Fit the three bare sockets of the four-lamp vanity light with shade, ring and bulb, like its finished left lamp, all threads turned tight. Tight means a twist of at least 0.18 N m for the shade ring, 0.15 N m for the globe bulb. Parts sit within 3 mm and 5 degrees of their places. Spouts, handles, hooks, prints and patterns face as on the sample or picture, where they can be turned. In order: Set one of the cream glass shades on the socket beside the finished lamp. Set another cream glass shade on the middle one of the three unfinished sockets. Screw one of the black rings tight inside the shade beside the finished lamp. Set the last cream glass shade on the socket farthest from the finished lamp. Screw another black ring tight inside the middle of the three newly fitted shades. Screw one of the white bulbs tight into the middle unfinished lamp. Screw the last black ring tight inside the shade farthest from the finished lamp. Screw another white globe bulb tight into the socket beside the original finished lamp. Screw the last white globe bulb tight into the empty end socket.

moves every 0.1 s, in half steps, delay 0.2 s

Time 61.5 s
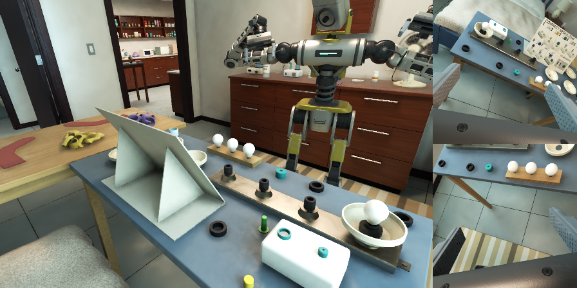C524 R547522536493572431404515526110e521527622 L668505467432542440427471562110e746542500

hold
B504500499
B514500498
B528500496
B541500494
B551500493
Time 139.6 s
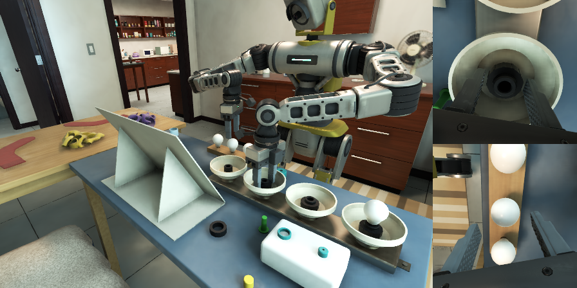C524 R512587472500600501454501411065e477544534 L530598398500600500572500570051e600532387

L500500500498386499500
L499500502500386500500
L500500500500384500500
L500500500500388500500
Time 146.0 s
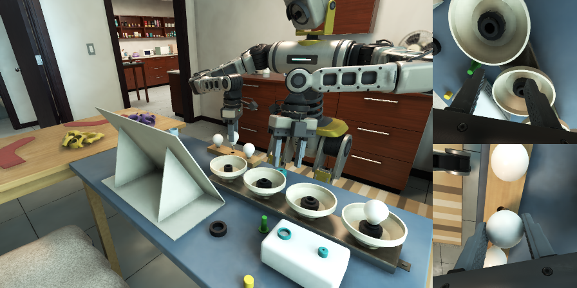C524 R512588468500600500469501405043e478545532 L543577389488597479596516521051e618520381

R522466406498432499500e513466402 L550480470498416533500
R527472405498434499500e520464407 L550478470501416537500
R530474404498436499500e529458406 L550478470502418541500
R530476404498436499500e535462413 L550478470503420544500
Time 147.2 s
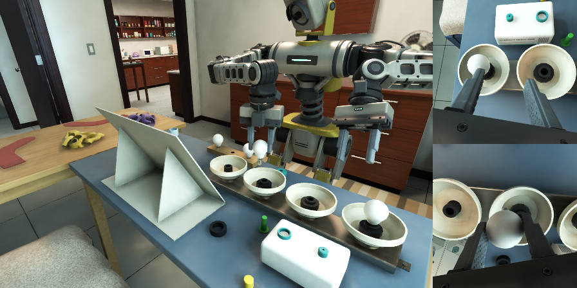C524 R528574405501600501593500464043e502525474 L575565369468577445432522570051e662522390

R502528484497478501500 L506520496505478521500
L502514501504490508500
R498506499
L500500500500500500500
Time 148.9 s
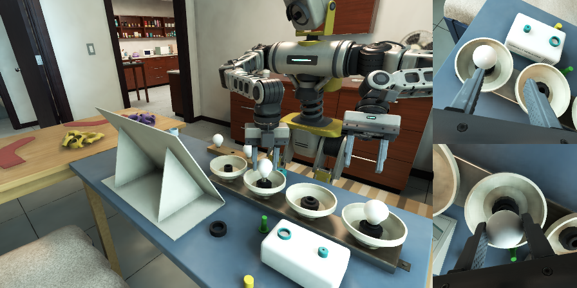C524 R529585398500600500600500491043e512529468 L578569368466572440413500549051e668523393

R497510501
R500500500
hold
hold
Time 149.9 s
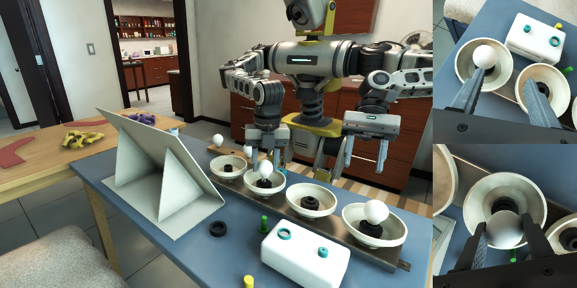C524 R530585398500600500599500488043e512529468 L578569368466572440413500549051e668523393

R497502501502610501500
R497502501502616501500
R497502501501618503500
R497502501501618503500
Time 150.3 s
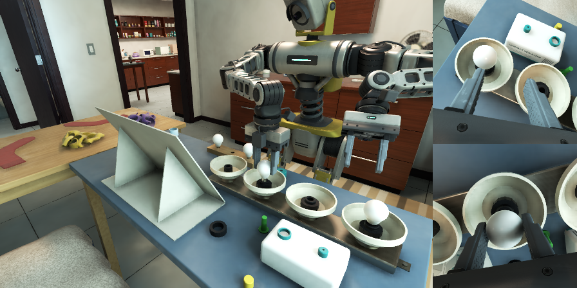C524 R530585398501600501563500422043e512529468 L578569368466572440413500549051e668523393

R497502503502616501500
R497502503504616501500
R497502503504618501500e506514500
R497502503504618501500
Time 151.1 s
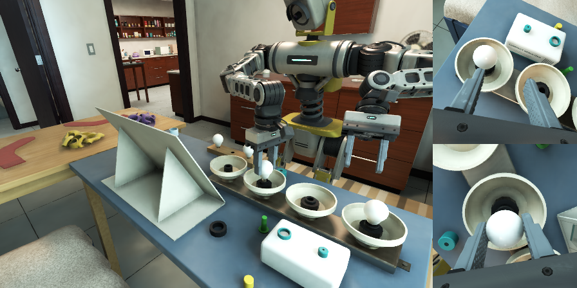C524 R530586398500600499412500453043e513532468 L578569367466572440413500549051e668523393

R499502504503618499500
R499502504503616499500
R499502504503616499500
R499502504503618499500
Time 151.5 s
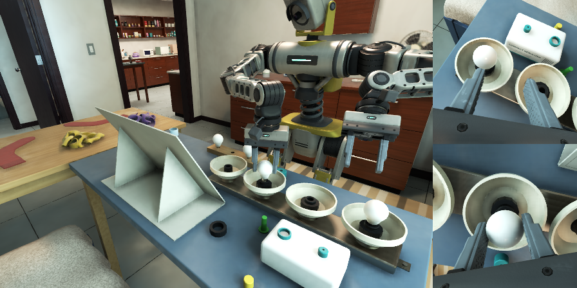C524 R529586398500600500404500529043e513533468 L578569367466572440413500549051e668523393

R499502504502618501500
R499502504502616501500e506516502
R499502504502616501500
R499502502502618501500
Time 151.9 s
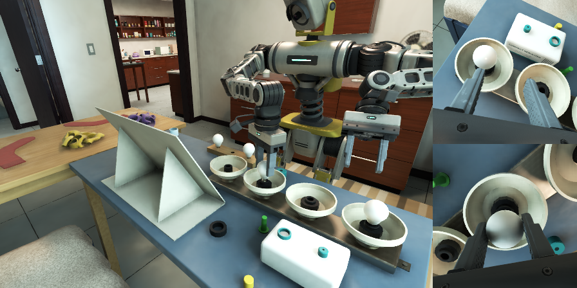C524 R529586398500600500472500596043e514535468 L578569367466572440413500549051e668523393

R499502502502614501500
R499502502502600501500
R499502502502582501500
R499502502502556501500
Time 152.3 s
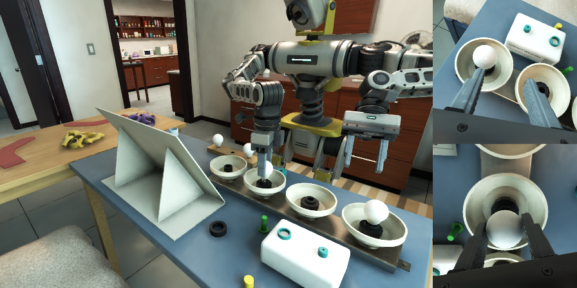C524 R529586398500600500554500584043e515538468 L578569368466572440413500549051e668523393

R499502502503532499510
R499502502501508498500
R500500500500484500500
R500500500500454500500
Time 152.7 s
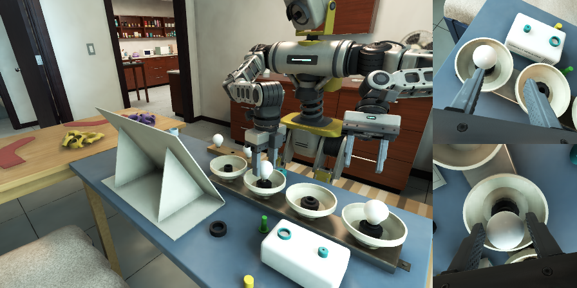C524 R529586398500600501581499559053e516539468 L578569368466572440413500549051e668523393

R503498499500428500500
R500498500500406500500
R500500500498390499500
R500500500499384497500
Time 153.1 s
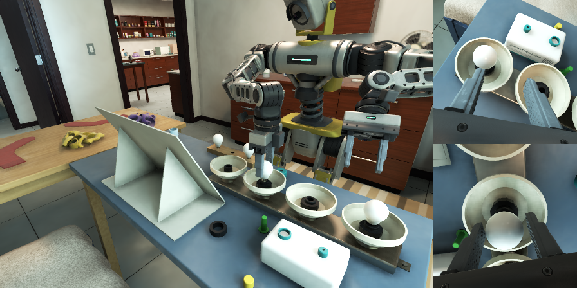C524 R529586398500600501551499586053e515538468 L578569368466572440413500549051e668523393

R500500500501382498500
R501500498500382500500e503498499
R500500500498382499500
R502500501498382499500
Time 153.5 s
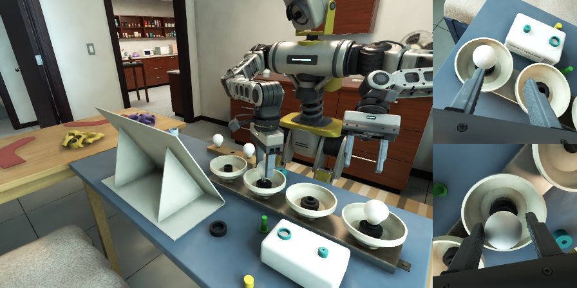C524 R529586398500600501466499594053e514535468 L578569368466572440413500549051e668523393

R500500500498382499500
R500500500500382500500
R498500499500382500500
R500500500499382497500
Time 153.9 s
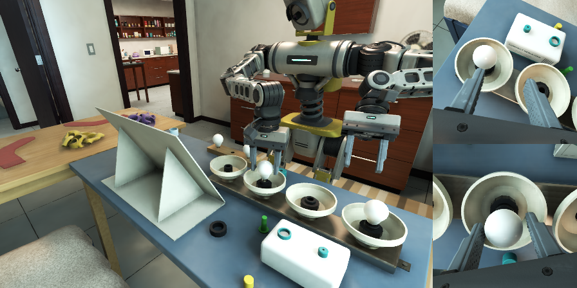C524 R529586398500600501405500532053e513534468 L578569368466572440413500549051e668523393

R500500500499382497500
R500500500498382499500
R500498500500384500500
R500500500500384500500
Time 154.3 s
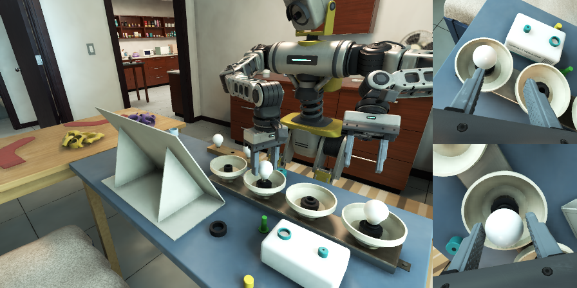C524 R529586398501600501416501446053e513532468 L578569368466572440413500549051e668523393

R500500500498382499500
R500500500498382499500
R500500500500382500500
R500500500500382500500
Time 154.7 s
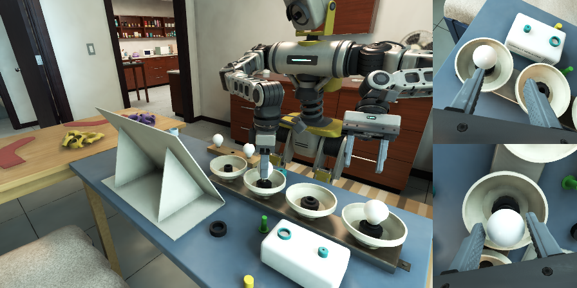C524 R529586398500600500478501403053e512531468 L578569367466572440413500549051e668523393

R500500500501382498500
R500500500501382498500e502500501
R500500500498384499500
R500500500498398499500
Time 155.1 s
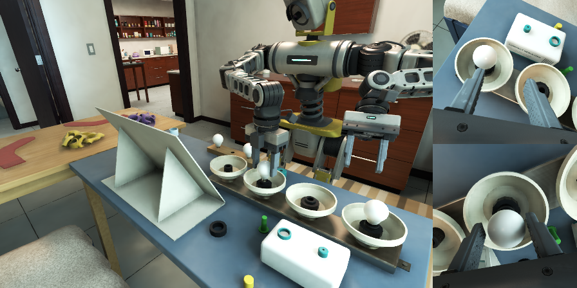C524 R529586398500600501562500422053e512529468 L578569368466572440413500549051e668523393

R500500500500418500486
R500500500500444500500
R500500500500466500500
hold
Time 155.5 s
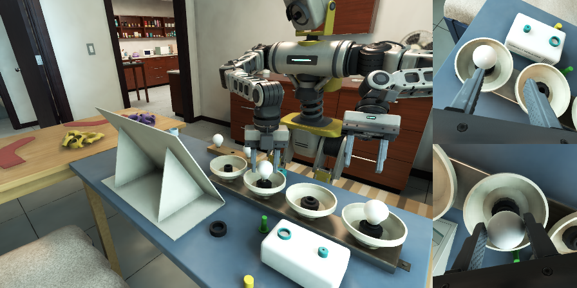C524 R530586398500600501600500492044e512529468 L578569368466572440413500549051e668523393

R498500499500496500500
R498500499500500500495
hold
hold
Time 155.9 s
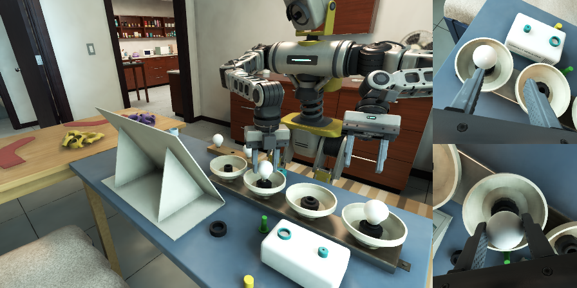C524 R529586398501600501600499502043e512529468 L578569368466572440413500549051e668523393

hold
R498500499500534500500
R498500499500572500500
R498500499502594501500
R498500499502606501500
R497500501501612503500e501512503
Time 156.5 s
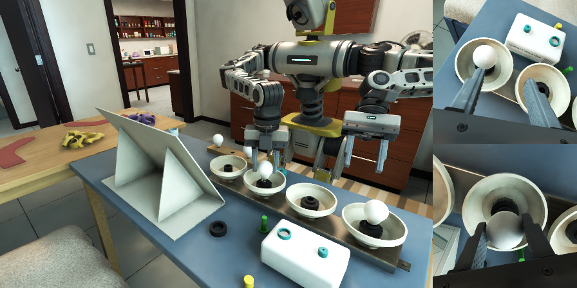C524 R530586398501600501595499468043e512529468 L578569368466572440413500549051e668523393

R497500501501612503500
R496500500501612503500
R496500500503612503500
R495500502504612501500
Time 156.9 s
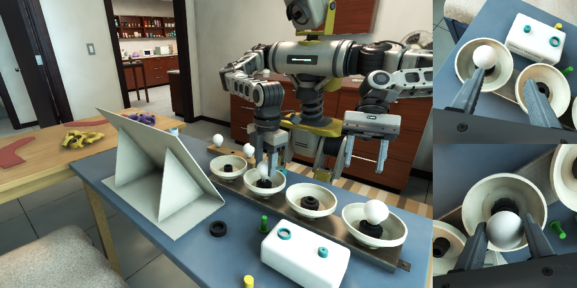C524 R530586398501600500550500413043e512531468 L578569367466572440413500549051e668523393

R497500503504612501500
R497500503504612501500
R497500503504612501500
R496500505504612500500
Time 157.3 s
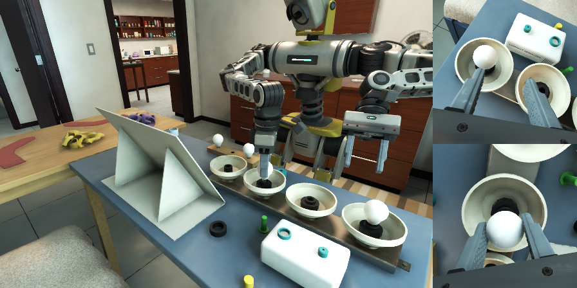C524 R530586398501600499469500405043e512531468 L578569367466572440413500549051e668523393

R496500505504612500500
R498500506503612499500
R498500506503612499500
R498500506503612499500
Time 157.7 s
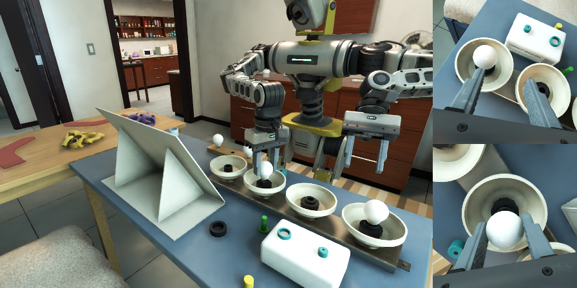C524 R530586397500600500409500459043e513532468 L578569367466572440413500549051e668523393

R498500506503612499500e504514500
R500500506503612499500
R500500504503610499500
R500500504503610499500
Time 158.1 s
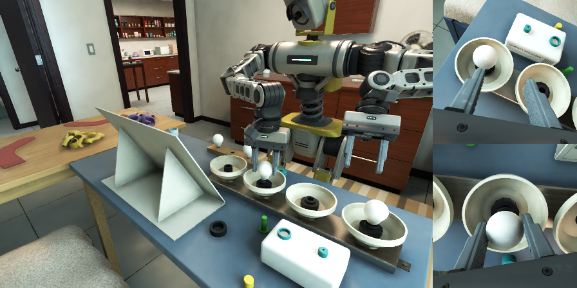C524 R529586397499600500409500541043e514534468 L578569367466572440413500549051e668523393

R500500504501612498500
R500500504502612501500
R500500504502612501500
R501500503502612501500
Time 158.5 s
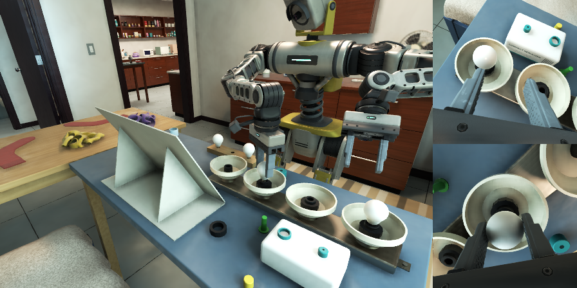C524 R529587398500600500479500598043e514536468 L578569367466572440413500549051e668523393

R501500503502608501500
R501500503502594501500
R501500503503576499500e506510502
R499500502501554498500
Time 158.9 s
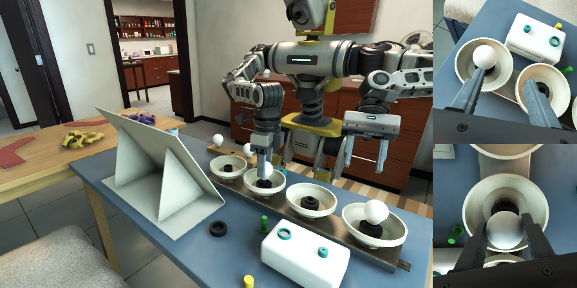C524 R529587398500600500557500582043e515537468 L578569368466572440413500549051e668523393

R500500500501530498510
R500500500500506500500
R500500500500484500500
R500500500501454498500
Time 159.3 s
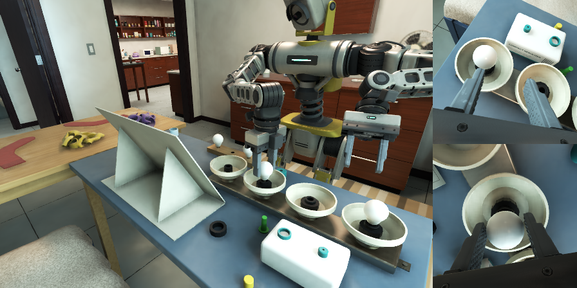C524 R529587398500600500581500559049e515539468 L578569368466572440413500549051e668523393

R500500500501428498500
R500500500500406500500
R500500500500392500500
R502500501500384500500
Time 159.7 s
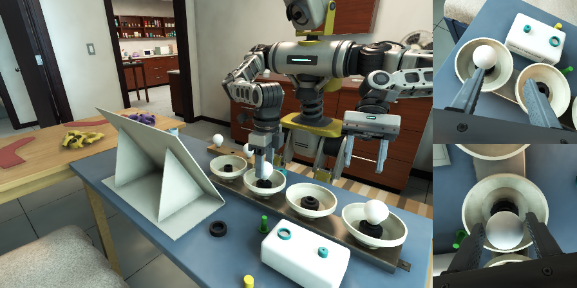C524 R529587398500600501551499586053e515538468 L578569368466572440413500549051e668523393

R500500500499382497500
R500498500499382497500
R500500500498382499500
R500500500498382499500e498498499
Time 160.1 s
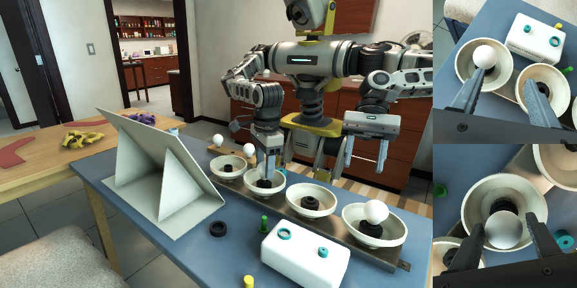C524 R529587398501600501467499594053e514536468 L578569368466572440413500549051e668523393

R500500500500382500500
R502500501500382500500
R500500500498382499500
R500500500498382499500
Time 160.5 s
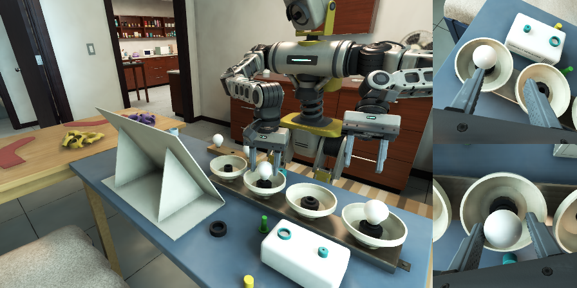C524 R529587398500600501406500533053e514534468 L578569368466572440413500549051e668523393

R500500500500382500500
R500500500500382500500
R500500500501382498500
R500500500501382498500
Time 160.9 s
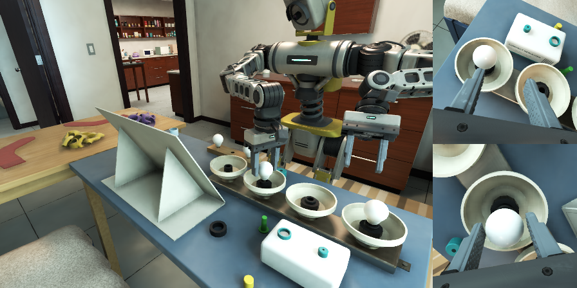C524 R529587398500600501415500447053e513532468 L578569368466572440413500549051e668523393

R500500500498382499500
R500500500498384499500
R498498499501384498500
R500500500501382498500e503500499
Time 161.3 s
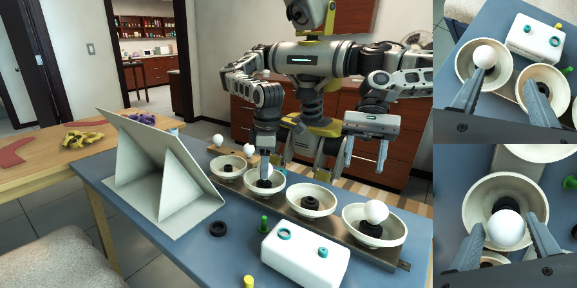C524 R529587398500600501478501403053e512531468 L578569368466572440413500549051e668523393

R500500500498382499500
R500500500498382499500
R500500500500384500500
R500500500500398500500
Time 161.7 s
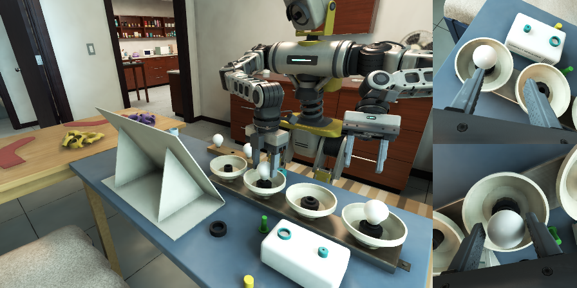C524 R529587398500600500570500428053e512530468 L578569368466572440413500549051e668523393

R500500500500418500486
R500500500500444500500
R500500500500466500500
R498500499500484500500
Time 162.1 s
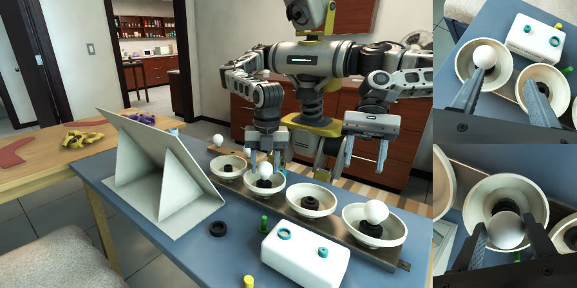C524 R530587398500600501600500491044e512529468 L578569368466572440413500549051e668523393

hold
R498500499500500500495
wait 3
R498500499500534500500
R498500499500568500500
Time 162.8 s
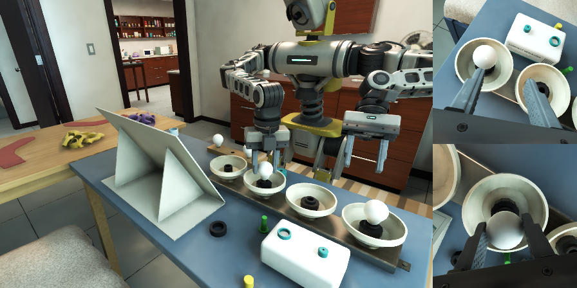C524 R529587398500600501600500501043e512529468 L578569368466572440413500549051e668523393

R498500499500588500500
R498500499500598500500
R497500501502604501500e502510501
R497500501502604501500
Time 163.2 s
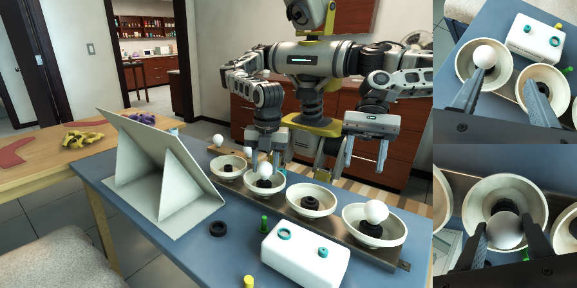C524 R530587398501600501592500461043e512529468 L578569368466572440413500549051e668523393

R497500501501604503500
R496500500501606503500
R496500500502606501500
R495500502504604501500
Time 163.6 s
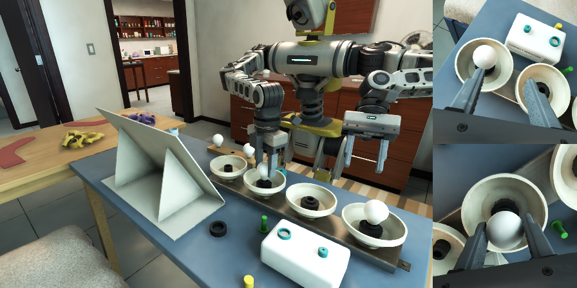C524 R530587398501600500548500412043e512531468 L578569367466572440413500549051e668523393

R497500503504604501500
R497500503504604501500
R496500505504604501500
R496500505504606500500
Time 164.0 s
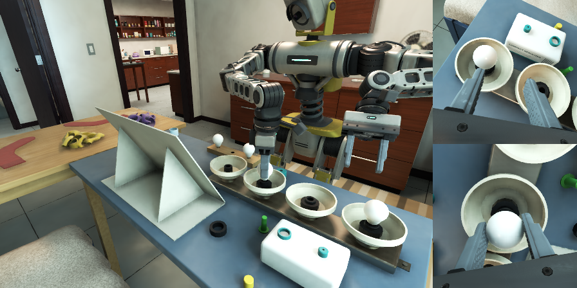C524 R530587398501600499472500404043e512531468 L578569368466572440413500549051e668523393

R496500505504606500500e507512498
R498500506503604499500
R498500506503604499500
R498500506503604499500
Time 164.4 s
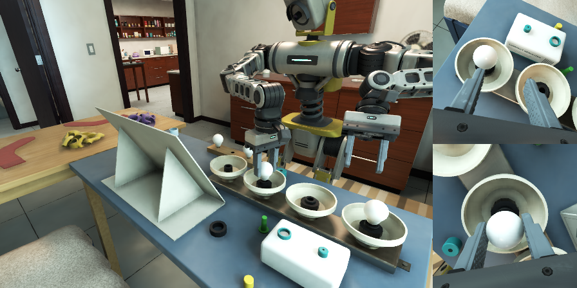C524 R530587397500600500408500460043e513533468 L578569367466572440413500549051e668523393

R498500506503606499500
R500500506503606499500
R500500506503604499500
R500500504503604499500
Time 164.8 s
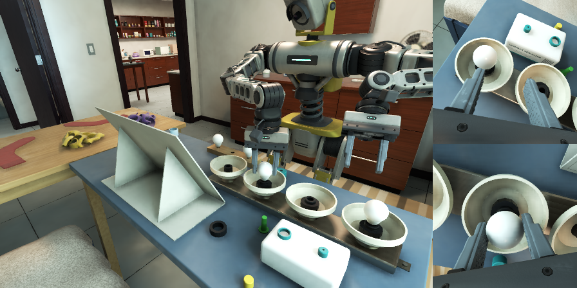C524 R529587397500600500407500536043e514534468 L578569367466572440413500549051e668523393

R500500504503604499500
R500500504503604499500
R500500504502604501500
R501500503502602501500
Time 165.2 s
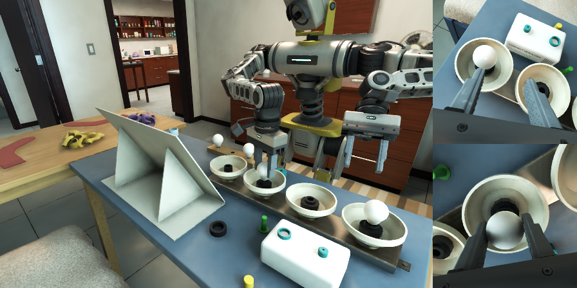C524 R529587398500600500459500591043e514535468 L578569367466572440413500549051e668523393

R501500503502592501500e506512502
R501500503502580501500
R499502502502568501500
R499502502500556500500
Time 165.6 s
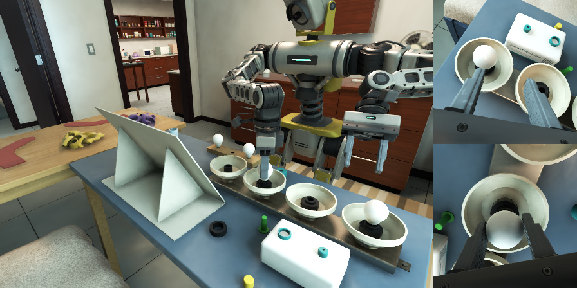C524 R529587398500600500522500598044e515537468 L578569368466572440413500549051e668523393

R499502502500544500500
R499502502500532500500
R499502502500520500500
hold
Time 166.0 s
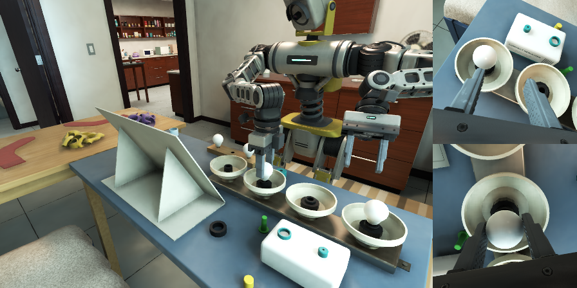C524 R529587398500600500564500577044e515538468 L578569367466572440413500549051e668523393

hold
R499500502502504501510
hold
R503500499
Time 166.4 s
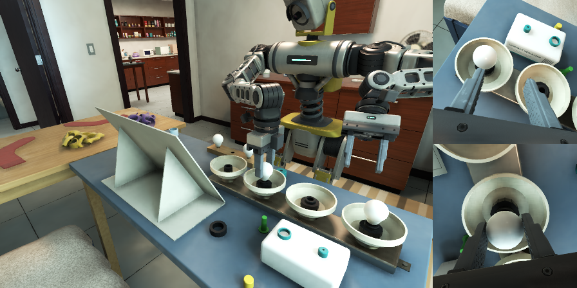C524 R529587398500600500569500572043e515539469 L578569368466572440413500549051e668523393

hold
hold
hold
R500488500
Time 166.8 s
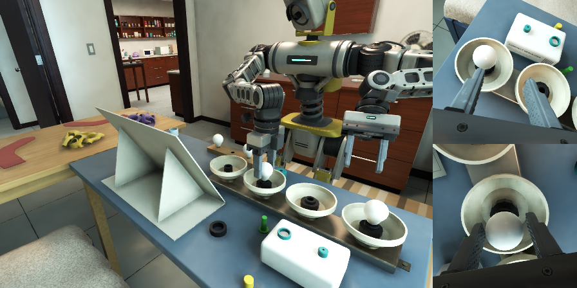C524 R529587398500600501571499571053e515539468 L578569368466572440413500549051e668523393

R500476500
R498462499
R500452500
R500442500
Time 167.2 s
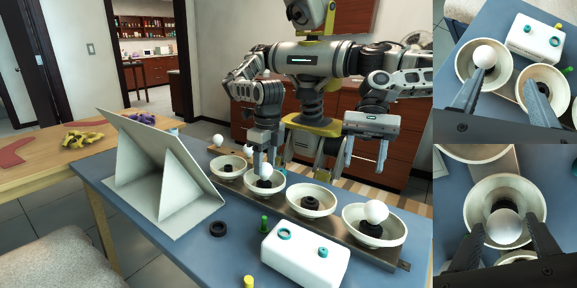C524 R529584398500600501571499571053e515537468 L578569368466572440413500549051e668523393

R500440500
R501452498
R500468500
R500484500
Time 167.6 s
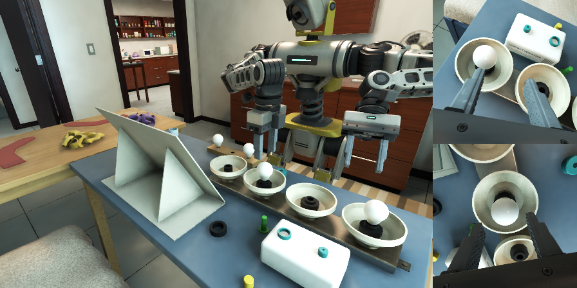C524 R529572398500600501571500571053e514531467 L578569368466572440413500549051e668523393

hold
hold
B500500499
B500500490
B500500474
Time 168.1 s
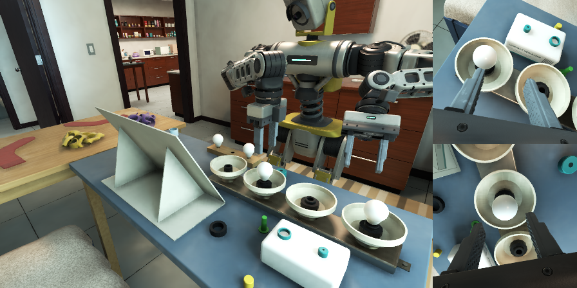C524 R529569398500600501571499571053e515529467 L578569368466572440413500549051e668523393

R497500501 L497500501 B500500457
B500500445
R497500501 L497500501 B500500438
B500500437
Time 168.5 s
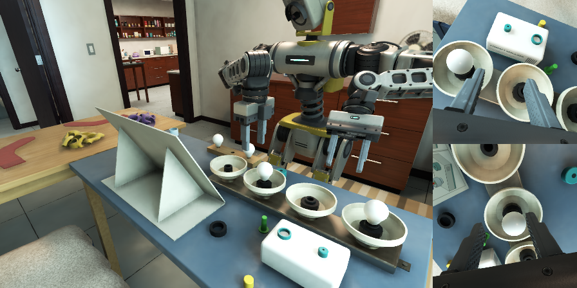C524 R520569405500600501577500564053e512529473 L565569370460572443418500557051e660523388

B500500444
B500500456
B500500472
R503500499 L503500499 B500500489
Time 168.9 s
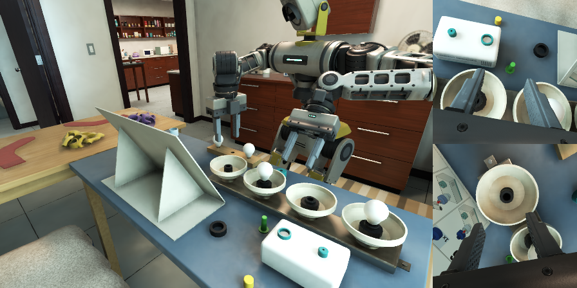C524 R503569420500600501587499549053e508529489 L541569378451572451429500571051e637523378

R503500497 L503500497
hold
R500500500
hold
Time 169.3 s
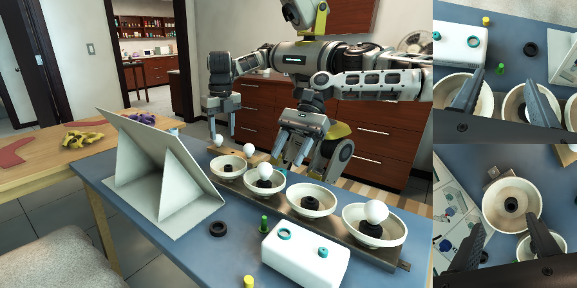C524 R501569423500600501589499546053e507529493 L537569379449572453432500573051e631523376

hold
hold
R497498514500492500500 L493506497508494501500
R491498529500480500500e469494531 L481512493518484503503
R482496553500462500500 L464524487530468505500
